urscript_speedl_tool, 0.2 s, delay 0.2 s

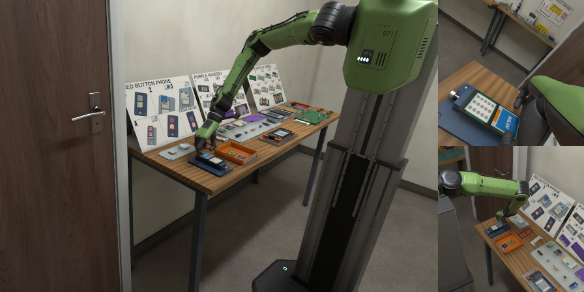R -3 537 1122, 2 100 -2, -62 0 -79, 26, tips 16 18 106, 16 76 108, 6 43 74, -10 40 66. Base. Camera 584, 4 40 91, 100 -10 0

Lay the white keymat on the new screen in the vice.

speedl(in_tool([-0.176, -0.040, -0.044, 0.00, 0.00, 0.00]), a=5)
rq_move(184)
set_thumb([0.000, 0.000, 0.000])
set_index([0.000, 0.000, 0.000])
set_middle([0.000, 0.000, 0.000])
set_ring([0.000, 0.000, 0.000])
set_base([0.000, 0.000, 0.00])
